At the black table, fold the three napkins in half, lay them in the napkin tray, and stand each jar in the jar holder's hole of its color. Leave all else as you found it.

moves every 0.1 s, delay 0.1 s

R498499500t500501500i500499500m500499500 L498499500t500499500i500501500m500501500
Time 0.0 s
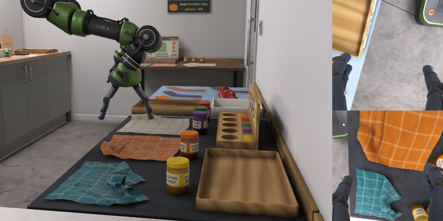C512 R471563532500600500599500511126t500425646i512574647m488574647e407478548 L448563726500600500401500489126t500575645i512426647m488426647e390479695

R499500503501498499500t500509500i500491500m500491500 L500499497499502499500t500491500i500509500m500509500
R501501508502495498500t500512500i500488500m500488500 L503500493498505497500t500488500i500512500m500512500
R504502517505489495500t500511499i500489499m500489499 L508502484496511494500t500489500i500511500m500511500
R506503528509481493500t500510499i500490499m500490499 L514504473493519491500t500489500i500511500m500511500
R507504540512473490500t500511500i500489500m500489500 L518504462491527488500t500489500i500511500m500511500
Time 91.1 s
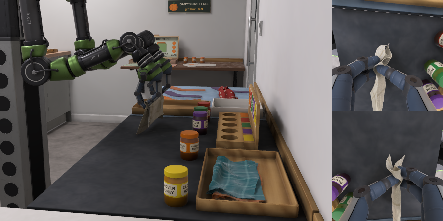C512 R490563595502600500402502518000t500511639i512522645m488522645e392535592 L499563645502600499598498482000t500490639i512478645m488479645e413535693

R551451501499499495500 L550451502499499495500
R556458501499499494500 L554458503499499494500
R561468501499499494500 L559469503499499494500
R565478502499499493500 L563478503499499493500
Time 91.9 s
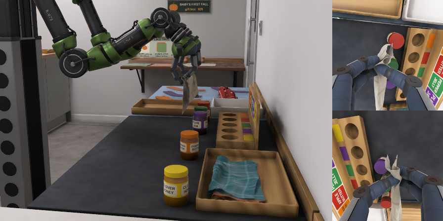C512 R526544595513599498402514516000t500511639i512522645m488522645e425526594 L535544645513599497598486484000t500490639i512478645m488479645e440525683

R574499501499499492500 L572499502499499492500
R571500501499499492500 L570499502499499492500
R566499501499499493500 L565499503499499493500
R557499501499499494500 L557499502499499493500
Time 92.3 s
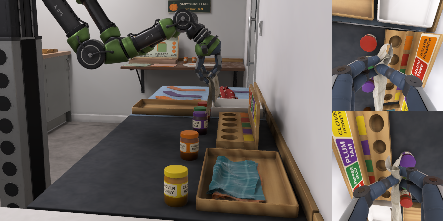C512 R549544595520598497403521515000t500511639i512522645m488522645e439518595 L557544645520598497597479485000t500490639i512478645m488479645e453517680

R544499501499500495500 L543499502
R530500501499500496500 L529500502499500496500
R516500500 L516500501
hold
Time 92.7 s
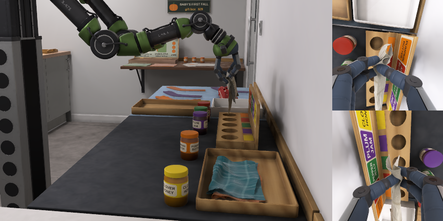C512 R563544595525597496404525515000t500511639i512522645m488522645e448511595 L571544646525597496596475486000t500490639i512478645m488479645e460512679

hold
hold
hold
hold
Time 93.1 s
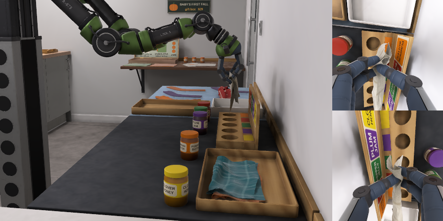C512 R564544595526597496404526515000t500511639i512522645m488522645e448511595 L572544646526597496595474486000t500490639i512478645m488479645e460511679

B500499500
B501494500
B502486500
B503476500
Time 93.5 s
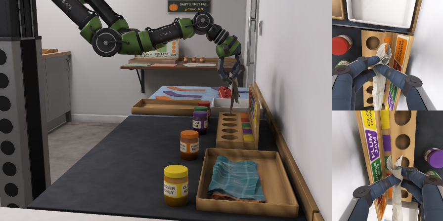C512 R564544594526597495405526514000t500511639i512522645m488522645e448511593 L572544644526597495595474486000t500490639i512478645m488479645e460511677

B504468499
B505461499
B506454499
B506447499
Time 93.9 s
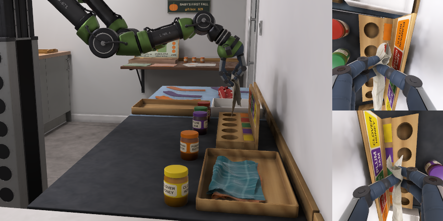C512 R564544577526597496405526515000t500511639i512522645m488522645e447511578 L571544628526597495595474485000t500490639i512478645m488479645e460511662

B507442499
B508437499
B508433498
B508430498
